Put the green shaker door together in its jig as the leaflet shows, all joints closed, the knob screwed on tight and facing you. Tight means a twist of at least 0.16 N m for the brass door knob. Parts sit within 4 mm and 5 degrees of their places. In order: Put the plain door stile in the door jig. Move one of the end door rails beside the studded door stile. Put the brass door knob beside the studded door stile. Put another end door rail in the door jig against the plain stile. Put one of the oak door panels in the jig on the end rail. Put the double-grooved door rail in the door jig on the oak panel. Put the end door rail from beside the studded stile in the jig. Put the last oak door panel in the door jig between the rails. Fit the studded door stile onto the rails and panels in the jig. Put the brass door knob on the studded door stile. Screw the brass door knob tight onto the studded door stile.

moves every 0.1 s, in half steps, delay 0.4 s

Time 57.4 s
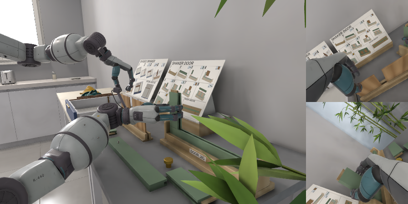C511 R517546442588500548548500412049t521523653i530593654m506593655e412570339 L462534506501600501412502453024t522465653i530420655m506420654e330487536

L498576501499500498500
L501574504
L502572501
L502558501e498518494
L502536499e499508498
hold
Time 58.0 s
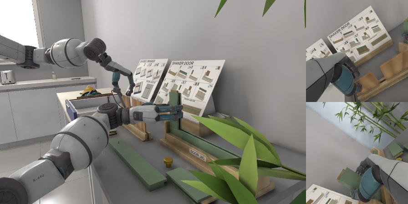C511 R517546442588500548548500412049t521523653i530593654m506593655e412570339 L462542506502600501412503453024t522465653i530420655m506420654e329491536

hold
hold
Lt500496500i500504500m500503500
Lt500494500i500506500m500505500
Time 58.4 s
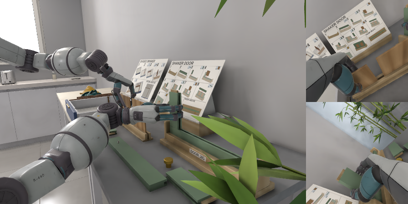C511 R517546442588500548548500412049t521523653i530593654m506593655e412570340 L462554506502600501412503453024t522465653i530420655m506420654e329495534

Li500506500
Lt500495500i500506500m500505500
Lt500495500i500506500m500505500
Lt500495500i500506500m500505500
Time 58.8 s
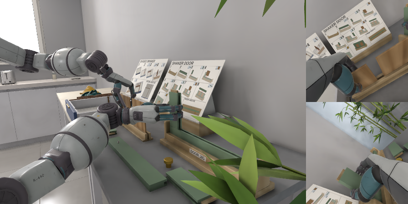C511 R517546442588500548548500412049t521523653i530593654m506593655e412570340 L462554506503600501412503453023t522464653i530421655m506420654e329495534

Lt500495500i500507500m500505500
Lt500495500m500505500
Lt500500499i500501499m500505500
Lt500495498i500506498m500501499
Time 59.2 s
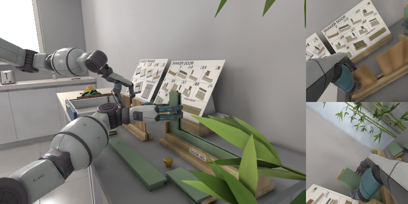C511 R517546442588500548548500412049t521523653i530593654m506593655e412570340 L462554506503600501412503453010t522458653i530428655m506426654e329495534

Lt501489496i500509496m500501498
Lt501483495i499512496m501503498
Lt501482494i499512495
hold
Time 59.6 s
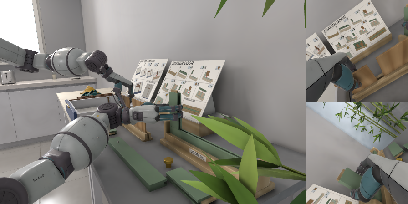C511 R517546442588500548548500412049t521523653i530593654m506593655e412570340 L462554506503600501412503453002t522455654i530432656m506432655e329495534

Li499513495m500504498
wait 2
Rt501508499i500496499m500497499
Rt501500500i500499500m500499500
Rt500499500i500501500m500501500
hold
Rt500499500i500501500m500501500
Ri500501500m500501500
Rt500495500i500505500m500505500
Rt500492500i500509500m500508500
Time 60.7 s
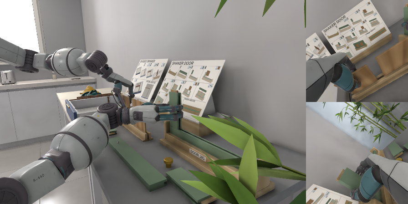C511 R517546442588500548548500412051t521522653i530594654m506594655e412570340 L462554506503600501412503453001t521454653i529433655m506432654e329495534

hold
Ri500503500
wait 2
R488500493
R465500481
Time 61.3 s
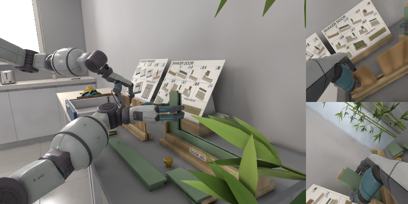C511 R517546442588500548548500412067t521515653i530603654m506602655e412570340 L462554506503600501412503453001t521454653i529433655m506432654e329495534

R450498465493504506500i499500500 L498484499
R449496448484514511500 L497456497
R464490433472524519500e472508491 L487432483
R482492424460534526500e486502510 L471424458
R497492418449540534500e499498523 L461432424
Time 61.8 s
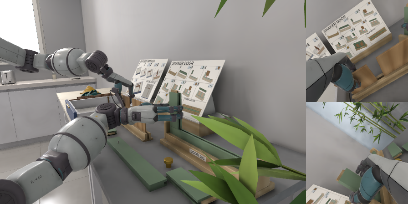C511 R514546440588500548548500412069t521513653i530603654m506603655e410571338 L462554506503600501412503453000t521454653i529433655m506432654e329495534

R502494414446540537500e506496527 L465444394t503484495i500512496
R503494410442532536500e516496504 L496458378
R505494403438520537500e524494468 L543472375
R507498396435502536500e526496424 L580484376499500504500
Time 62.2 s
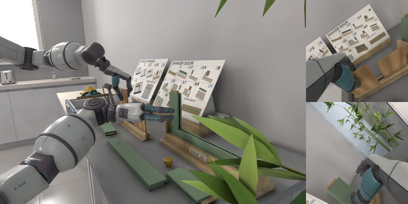C511 R507545427592518534536489407069t521513653i529603654m506603655e404573335 L459543503503600501412503453001t521453653i529433655m506432654e328491535

R509496397439482533500e503500391 L596488378
R507500402444464529500e482502368 L596490380
R501496412452452527500e487488343 L592486381
R500494421457444525500e508464322 L589486384500500500500
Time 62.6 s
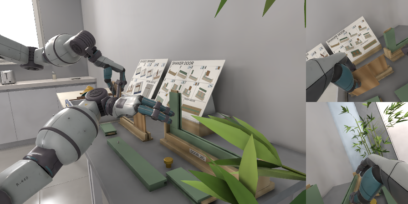C511 R506545411589545504522464410069t521513653i529603654m506603655e406572335 L456534484504600501412504453001t521454653i530434655m506432654e339493534

R501492427460442526500e525440314 L590486386
R504496430462444526500e533422320 L595490389
R504498434466448525500e537408329 L599492390500500500500
R502498443471454523500 L603498397
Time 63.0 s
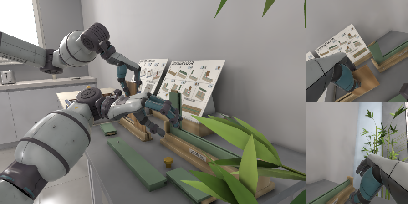C511 R508546390578562494545438436069t521513653i529603654m506603655e406572310 L475532460501600501412502453001t521454653i530434655m506432654e370498522

R502494458478464517500 L613502410500500500500e600488400
R500496473485476513500 L624510432e587484406
L628518460e571484415
L613526481e552492428
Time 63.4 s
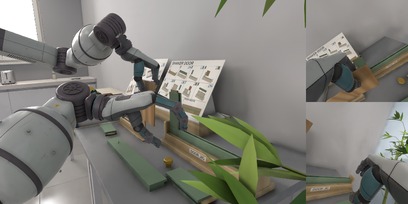C511 R507546374565576502575436483069t521513653i529603654m506603655e412558275 L496530434500600501412501453001t521454653i530434655m506432654e395498504

L587520499e533494451
L556514505
hold
L506500505
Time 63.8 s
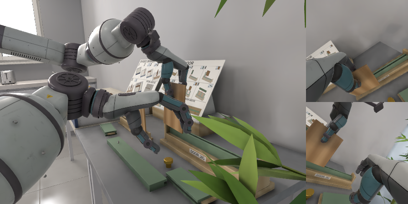C511 R507545368557582503582443505069t521513653i529603654m506603655e416545259 L520532419499600501412499453001t521454653i530434655m506432654e414495484

L499500504499500498500
R500500500500498500500
hold
hold
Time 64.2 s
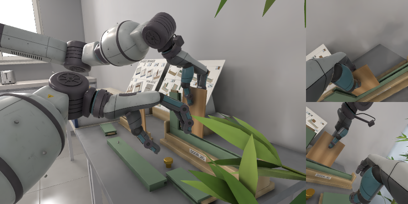C511 R507546368557582503582443504069t521513653i529603654m506603655e416545259 L533535419499600501412500453001t521454653i530434655m506432654e419494476

hold
hold
L499500502499500498500
L497504503501498496500
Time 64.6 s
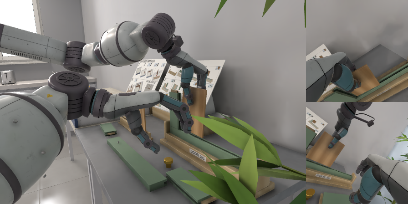C511 R507545368557582504582443505069t521513653i529603654m506603655e416544258 L533535419500600501412500453001t521454653i530434655m506432654e419494477

L495508506500496494500
L495510506502494491500
L496510507502494491500
R500500500 L497510505
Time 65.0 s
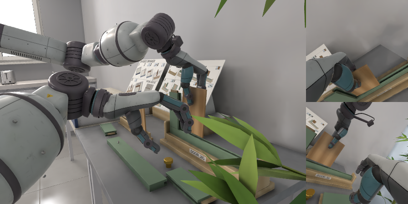C511 R507545368557582504582443505069t521513653i529603654m506603655e416544258 L533535420501600501412501452001t521454653i530434655m506432654e418494477

L499510502
L499510498t504484495
L499512498
L500512500
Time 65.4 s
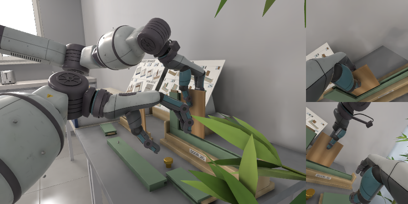C511 R507545368557582504582443505069t521513653i529603654m506603655e416544258 L532537421506600501414506450001t521454653i530434655m506432654e417497479

L501510502
L497506505
L496502507
L495498510
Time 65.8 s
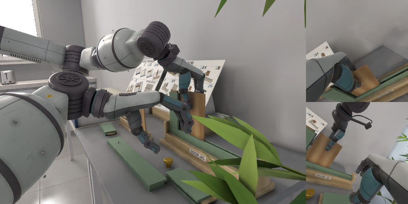C511 R507545368557582504582443505069t521513653i529603654m506603655e416544258 L532539421506600502414506449001t522454653i530433655m506432654e416498479

L495498510
L493500512
L493500512
L495500512
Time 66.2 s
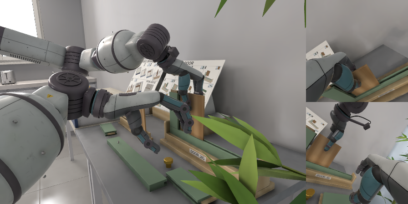C511 R507545368557582504582443505069t521513653i529603654m506603655e416544258 L532541422506600502414506449001t522454653i530433655m506432654e415499479

L496498509e495494512
L497502505
L499504502
hold
